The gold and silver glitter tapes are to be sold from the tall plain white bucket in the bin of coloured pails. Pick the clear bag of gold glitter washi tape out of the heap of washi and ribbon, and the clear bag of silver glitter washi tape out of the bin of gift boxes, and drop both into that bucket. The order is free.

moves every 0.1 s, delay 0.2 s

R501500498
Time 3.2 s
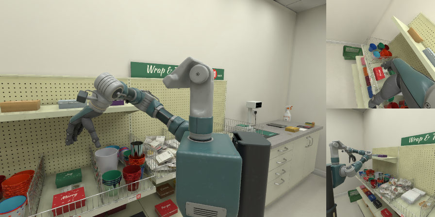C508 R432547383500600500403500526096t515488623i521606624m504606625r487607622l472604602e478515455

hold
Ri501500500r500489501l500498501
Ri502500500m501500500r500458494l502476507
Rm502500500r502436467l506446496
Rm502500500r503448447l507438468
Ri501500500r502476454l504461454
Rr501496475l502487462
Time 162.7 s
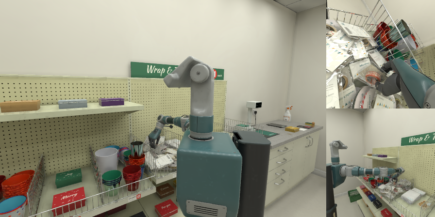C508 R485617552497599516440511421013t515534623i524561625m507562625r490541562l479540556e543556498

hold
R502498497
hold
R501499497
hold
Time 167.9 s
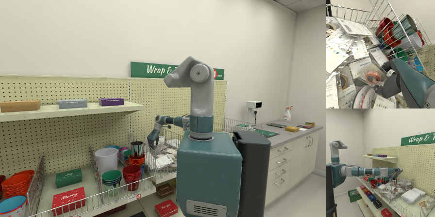C508 R484618551503597523441520422030t515524624i524570626m507569625r490541566l479539560e545556498

hold
hold
hold
hold
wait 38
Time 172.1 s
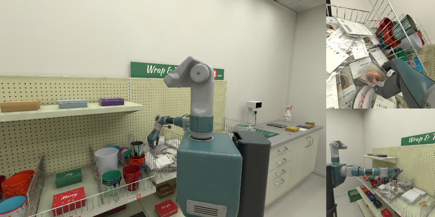C508 R484618551503597523441520422031t515524624i524570626m507570625r490541566l479539560e545556498

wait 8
Rt500498500i500501500m500502500
Rt500497500i500503500m500503500
hold
hold
Rt500499500m500501500
Rt500497500i500503499m500503500
hold
Ri500502500
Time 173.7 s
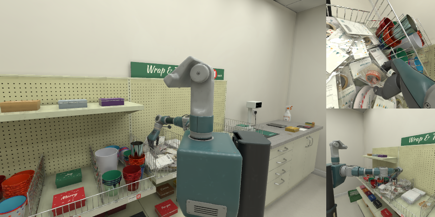C508 R484618551503597523441520422037t515521624i524573626m507573625r490541566l479539560e545556498

Rt500498500i500501500m499502500
hold
Rm500501500
hold
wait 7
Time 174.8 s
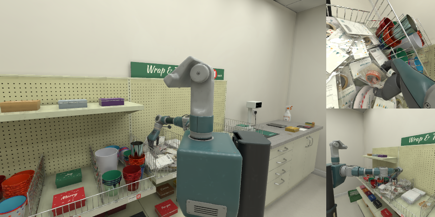C508 R484618551503597523441520422043t514518624i524576625m507576625r490541566l479539560e545556498

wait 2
R499491494t501498500i500502500m500501500
R496482491t501497500i500503500m500502500
R495477489
R495477489t500498500i500502500m500502500
R497477489t500497500i500503500m500504500
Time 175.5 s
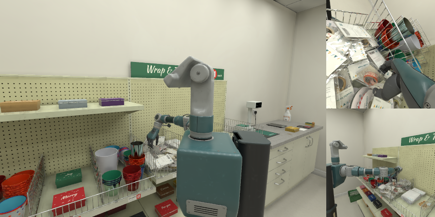C508 R483614550503597523441520422047t515516624i524578625m507578625r490541566l479539560e547555498

R500475490i500502500m500502500
R507471491502499503500t500493500i500507500m500507500
R512468492504500505500t500498500i500502500m500502500
R517467492504500506500t500493500i500506500m500507500
